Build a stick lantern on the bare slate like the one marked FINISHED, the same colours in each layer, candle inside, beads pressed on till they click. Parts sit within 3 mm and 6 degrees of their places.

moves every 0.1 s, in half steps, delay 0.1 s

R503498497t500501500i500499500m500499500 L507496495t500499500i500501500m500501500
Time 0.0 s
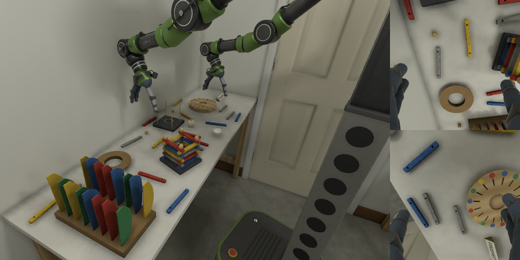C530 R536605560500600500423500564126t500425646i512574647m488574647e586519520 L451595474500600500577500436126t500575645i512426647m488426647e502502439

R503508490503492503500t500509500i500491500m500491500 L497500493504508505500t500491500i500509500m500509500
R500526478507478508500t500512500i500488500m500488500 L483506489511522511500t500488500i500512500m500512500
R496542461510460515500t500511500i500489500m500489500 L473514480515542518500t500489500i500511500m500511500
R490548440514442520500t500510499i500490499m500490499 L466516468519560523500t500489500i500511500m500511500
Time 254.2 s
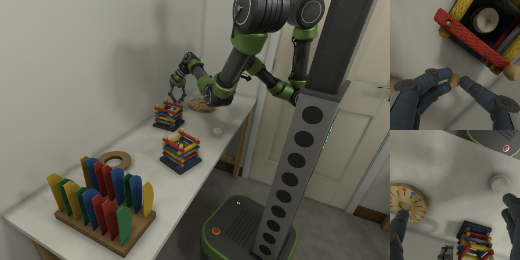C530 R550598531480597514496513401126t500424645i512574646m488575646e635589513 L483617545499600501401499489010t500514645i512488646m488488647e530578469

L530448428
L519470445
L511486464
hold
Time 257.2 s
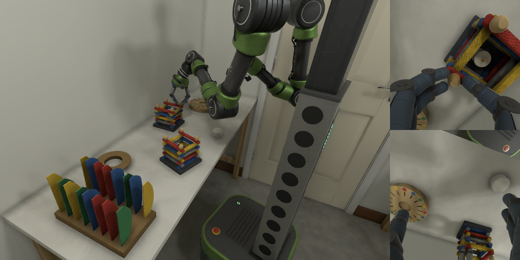C530 R550598531480597514496513401126t500424645i512574646m488575646e635589513 L487613530500600501401500489019t500519646i512483646m488483647e535585455

hold
hold
L499484498
L502472499
L508464499
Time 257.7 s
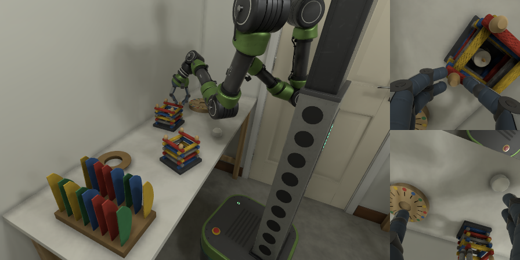C530 R550598531480597514496513401126t500424645i512574646m488575646e635589513 L487612530500600501401500489022t500520646i512481646m488481647e535585456

L516470499
L527480499
L534490501
L528500501
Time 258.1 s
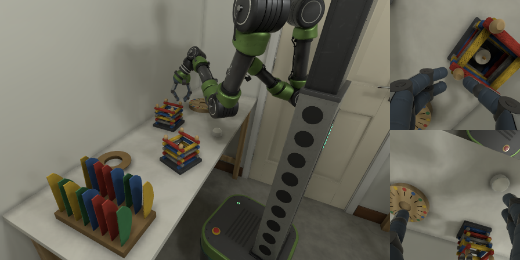C530 R550598531480597514496513401126t500424645i512574646m488575646e635589513 L489608530500600501401500489022t500520646i512481646m488481647e535584457

L519506500
L510510499
L506514498
L504516499
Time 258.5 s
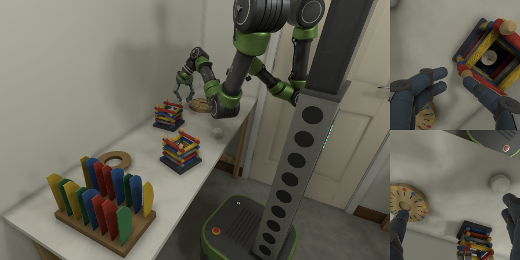C530 R550598531480597514496513401126t500424645i512574646m488575646e635589513 L492609530500600501401500489021t500520645i512481647m488481647e536585456

L506520498
R500500500 L506524498
L508528497t500501501
L506528498t500502501
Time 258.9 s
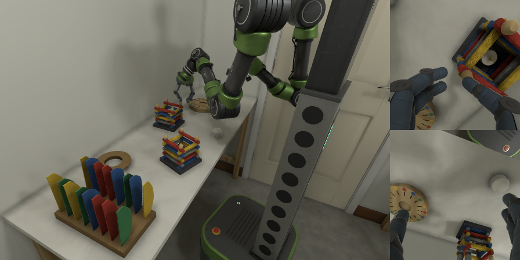C530 R550598531480597514496513401126t500424645i512574646m488575646e635589513 L493610530499600501401499488021t500519644i512481647m488481647e537585456

L506526498
L503516497t500502502
L501504497
L499494496t500503503
